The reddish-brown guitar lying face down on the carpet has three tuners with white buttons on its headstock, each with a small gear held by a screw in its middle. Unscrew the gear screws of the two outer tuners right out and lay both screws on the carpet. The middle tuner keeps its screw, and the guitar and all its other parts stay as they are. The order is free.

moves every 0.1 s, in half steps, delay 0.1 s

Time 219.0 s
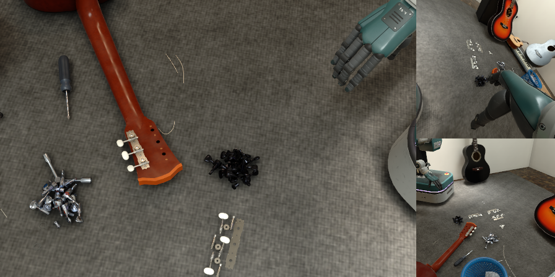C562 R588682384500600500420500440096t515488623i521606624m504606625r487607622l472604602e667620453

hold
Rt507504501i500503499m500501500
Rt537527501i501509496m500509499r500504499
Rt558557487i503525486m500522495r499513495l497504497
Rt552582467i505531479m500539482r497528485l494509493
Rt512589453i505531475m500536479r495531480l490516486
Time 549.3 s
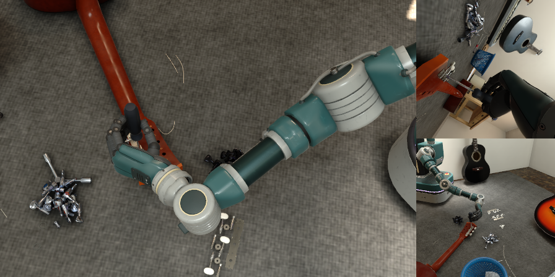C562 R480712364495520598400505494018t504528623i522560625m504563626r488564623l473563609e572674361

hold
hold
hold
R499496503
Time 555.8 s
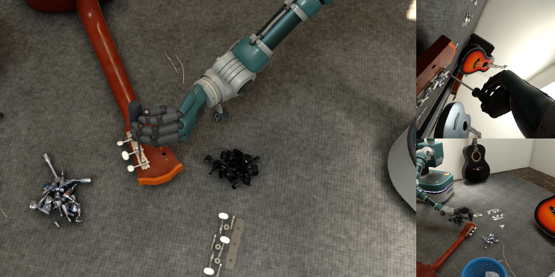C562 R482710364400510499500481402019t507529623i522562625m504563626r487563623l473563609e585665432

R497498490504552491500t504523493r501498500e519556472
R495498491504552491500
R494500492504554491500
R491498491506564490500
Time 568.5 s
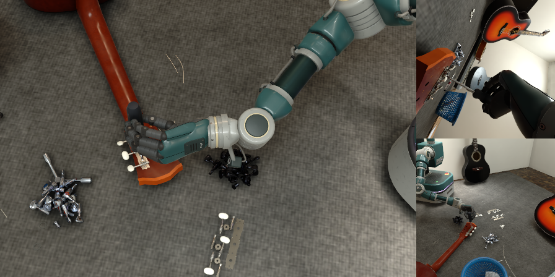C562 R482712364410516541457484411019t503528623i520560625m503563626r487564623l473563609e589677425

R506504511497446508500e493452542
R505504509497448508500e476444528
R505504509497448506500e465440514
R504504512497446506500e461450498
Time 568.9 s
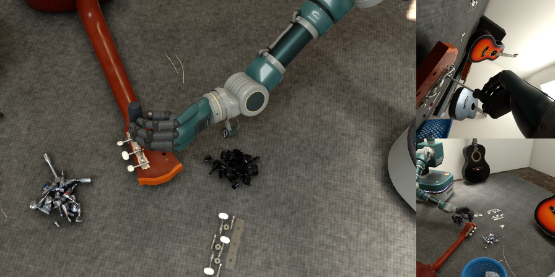C562 R483712364401510504494480402019t503528623i520560625m503563626r487564623l473563609e585666431

R502504512496442509500
R502504512496440509500
R503504510497444508500
R502504508498452505500
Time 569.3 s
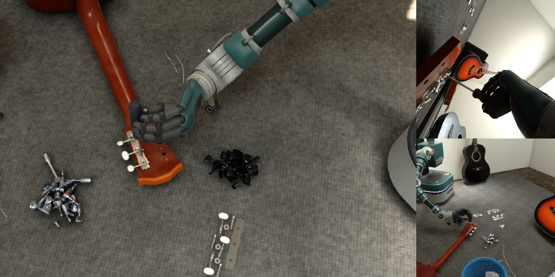C562 R483713365406503465534478408019t504528623i520561625m503563626r487563623l473563609e578663425

R502502504500464504500
R503502501499476503500
R502502499500488500500
hold
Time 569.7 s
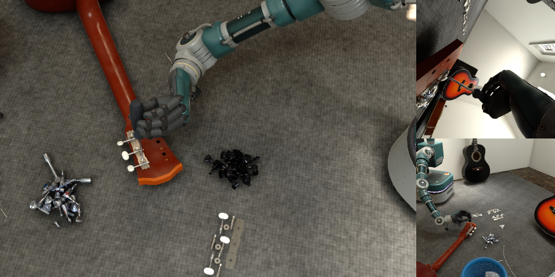C562 R483713366417499445554478419019t503528623i520561625m503563626r487563623l473563609e574667414

hold
hold
R503494501501500502500
R503488501503502501500
R502486499502516499500
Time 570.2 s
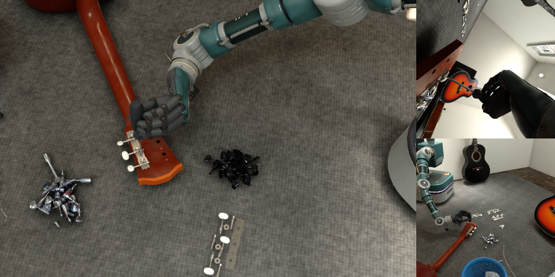C562 R483712366417500444555479419019t504528623i520561625m503563626r487563623l473563609e574666416

R503488496503532496500
R503492492503548492500
R501494488504562491500e536482560
R502496487506562490500
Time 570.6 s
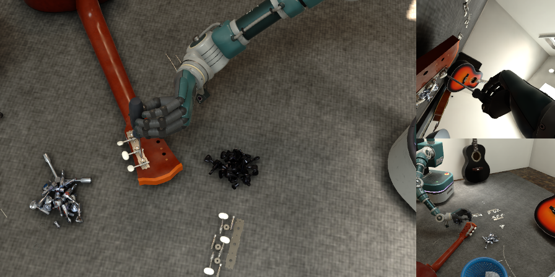C562 R482710365404504474525479405019t505528623i520561625m503563626r487563623l473563609e580661430

R505500488505554488500t504522493i500489496m501494498r500497499
R502498490504548491500
R500498491504548491500
R498498492505548493500
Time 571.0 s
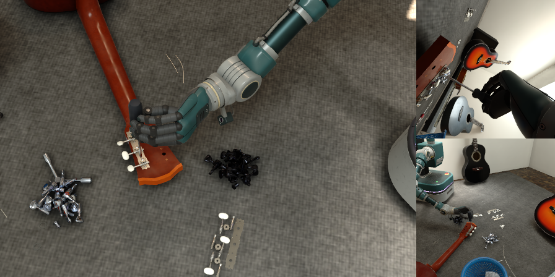C562 R482710364401512510488482402019t504528623i521560625m504563626r487564623l473563609e587668432

R499498489505548493500e513554461
R497498490505550493500
R493496490504558491500
R491500491507572487500
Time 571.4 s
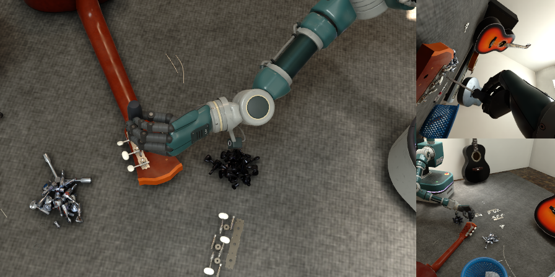C562 R482710364410516540458485411019t504528623i521560625m504563626r487564623l473563609e588679422

R490500489508580485500
R489500488508584485500
R488496490507580487500
R489494492508572489500
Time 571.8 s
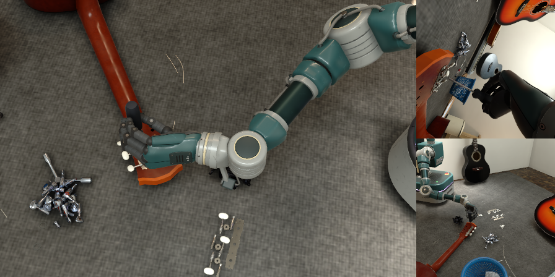C562 R481711364448521582415495447019t504528623i521560625m504563626r487564623l473563609e582687392

R489494497507564492500
R492496497505554493500
R495498498504542495500
R497498499504526498500
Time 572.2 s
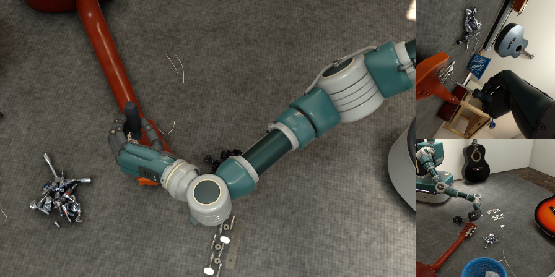C562 R480712364488520597401504487019t504528623i521560625m504563626r487564623l473563609e574678364

hold
R500496500500502500500
hold
hold
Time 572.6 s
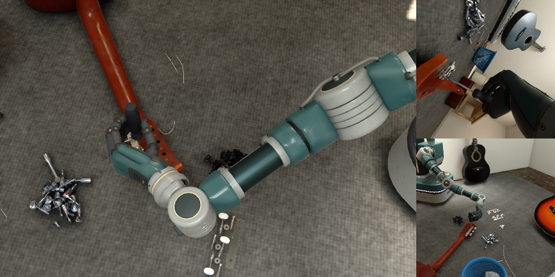C562 R480712364496520598400505495019t504528623i521560625m504563626r487564623l473563609e573674359

hold
R502496499
R501496497
hold
R501498497
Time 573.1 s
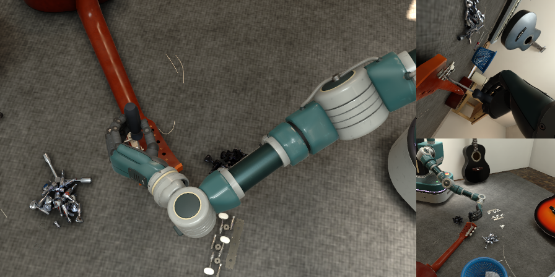C562 R480712364496520598400505495019t504528623i521560625m504563626r487564623l473563609e573674359

hold
R502500499
hold
R502502499
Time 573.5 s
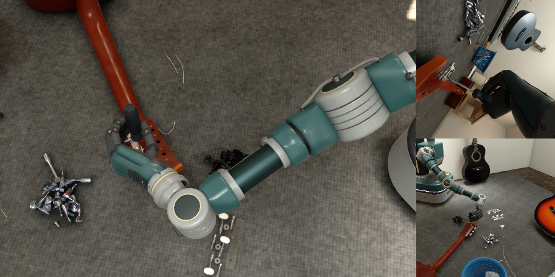C562 R480712363496520598400505495019t504528623i521560625m504563626r487564623l473563609e573674359

R502502499501500502500
R502504499
hold
R503502501
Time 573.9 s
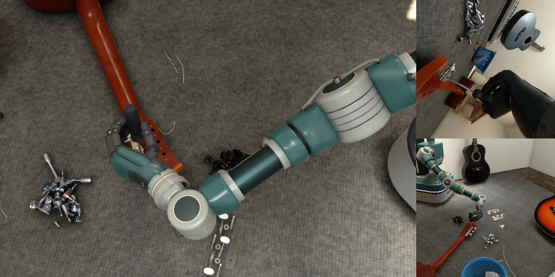C562 R480713363496519598400504495018t503528623i521560625m504563626r487564623l473563609e573673357

hold
hold
R502502499498496501500
R504502500498492501500
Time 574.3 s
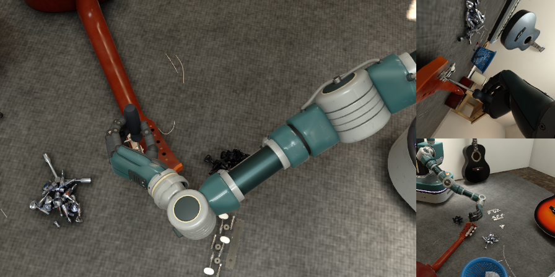C562 R480712363496519598400504495018t503528623i521560625m504563626r487564623l473563609e573674358

R505502502499486503500
R507504501497478504500
R509504500497468504500
R512504501497458506500e532546608
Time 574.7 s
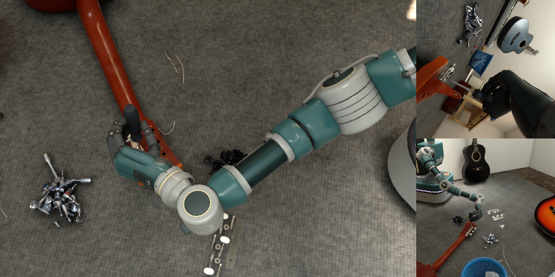C562 R480712363480520596402501479018t502529623i521560625m504563626r487564623l473563609e577683371

R514504504496448509500
R516504505496442509500
R516504505496438509500t507521494r501495498
R515504508496436509500
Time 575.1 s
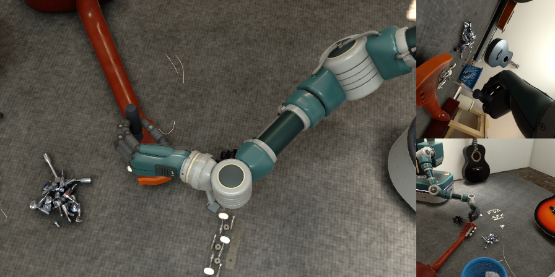C562 R481712363448520583415494448018t503529623i521560625m504563626r487564623l473563609e584688398

R514504509496436509500
R512504510494436510500
R512504510494436510500
R511504512494438510500
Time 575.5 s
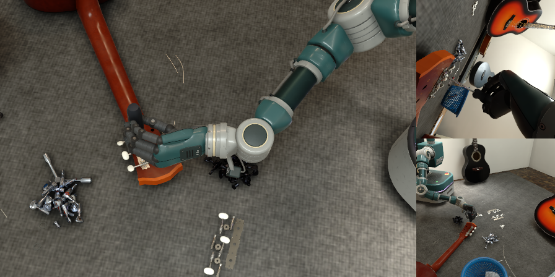C562 R482712363415517550447486416019t503528623i521560625m504563626r487564623l473563609e589680421

R508504511496442509500
R506504511497448508500e496452543
R506504511497450508500e477444530
R506504511497450508500e464438517
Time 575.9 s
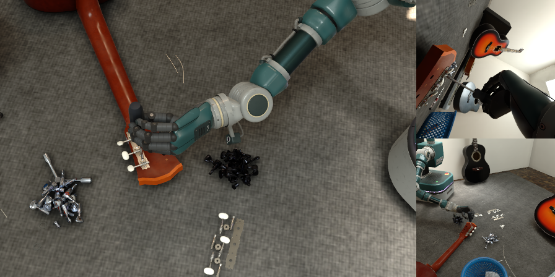C562 R483712364402512514484481403019t504528623i521561625m504563626r487564623l473563609e588670431

R504504512497448508500t506522494r500497499
R502502512497444508500
R502502512496440509500
R502504512497442508500
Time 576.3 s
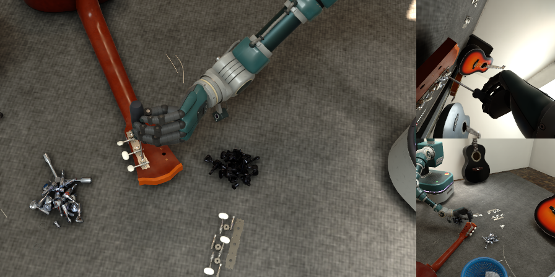C562 R483712365403505477522479405019t504528623i521561625m504563626r487564623l473563609e580662429

R500502509498450505500
R501502506500462504500
R501502502499474503500
R502502499499486503500
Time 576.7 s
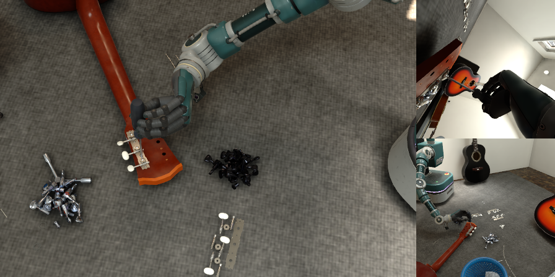C562 R484713366415500447551479417019t504528623i521561625m504563626r487564623l473563609e575666417

R502502499500494500500
hold
hold
R502494499503500501500
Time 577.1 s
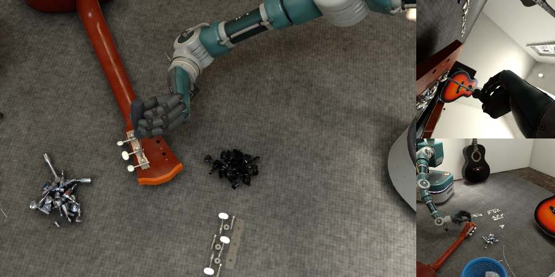C562 R483713366417499444555478419019t504528623i521561625m504563626r487564623l473563609e574667414

R500488500503502501500
R500486500502516499500
R502488495503532496500
R503490492503548494500
